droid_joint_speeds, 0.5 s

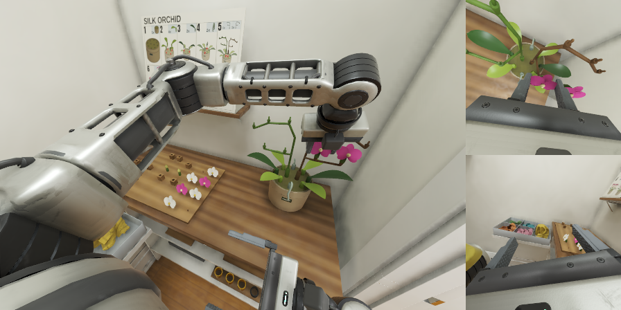R joints 31 31 -77 121 115 -24 80, 201 125 179, -24 97 2, 89 21 42, 110. L joints 104 21 -90 95 73 -86 94, 532 46 298, 53 3 -85, 30 -94 15, 46. Torso joints 480. Base. Head 33 35. Camera 113 49 521, 68 45 -57, 55 -83 0

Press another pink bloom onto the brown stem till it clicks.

[0.00, 0.00, 0.01, -0.01, 0.01, -0.01, 0.00, 0.00, -0.05, 0.00, -0.03, 0.01, -0.05, 0.03, 0.02, 0.67, -0.001, 0.000, 0.000, 0.000, 0.00, 0.00]
